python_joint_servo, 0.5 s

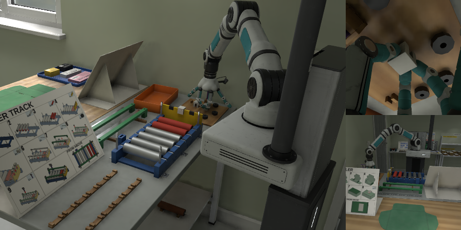R joints 45 56 77 0 47 -143, 516 -448 41, 0 0 -100, -16 99 0, 23, tips 0 -20 146, 109 -35 133, 9 17 145, -9 17 145, -112 -36 129. Torso joints 692. Base. Camera -289 1046 756, 51 -75 -42, -81 -58 7
arm.servo_j([0.777, 0.984, 1.338, -0.002, 0.819, -2.504])
arm.gripper.move(0.023)
arm.move_thumb(0.000, -0.020, 0.146)
arm.move_index(0.109, -0.035, 0.133)
arm.move_middle(0.009, 0.017, 0.145)
arm.move_ring(-0.009, 0.017, 0.145)
arm.move_little(-0.112, -0.036, 0.129)
torso.move(0.692)
base.move(0.000, 0.000, 0.000)

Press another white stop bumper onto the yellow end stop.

arm.servo_j([0.732, 0.798, 1.447, -0.002, 0.899, -2.459])
arm.gripper.move(0.008)
arm.move_thumb(0.000, 0.010, 0.124)
arm.move_index(0.113, -0.037, 0.129)
arm.move_middle(-0.001, -0.007, 0.129)
arm.move_ring(-0.001, -0.007, 0.130)
arm.move_little(-0.111, -0.036, 0.130)
